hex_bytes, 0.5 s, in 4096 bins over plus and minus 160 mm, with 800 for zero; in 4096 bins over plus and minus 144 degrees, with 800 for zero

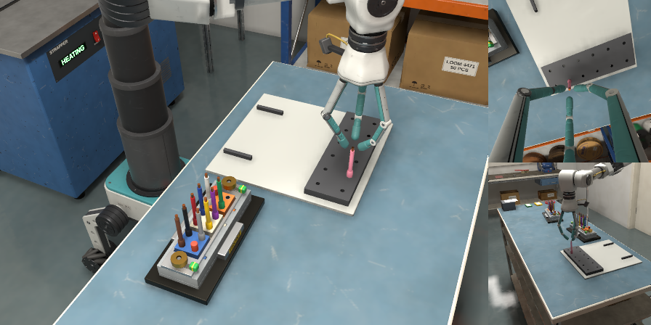R 175 639 757, -1 100 0, 97 0 24, 20, tips 0 -16 199, 14 8 199, -14 8 199. Base. Camera 754, -3 67 74, 100 5 0

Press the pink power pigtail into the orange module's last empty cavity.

7FE7FF83D800800800E44800814800800800800800800800800800800
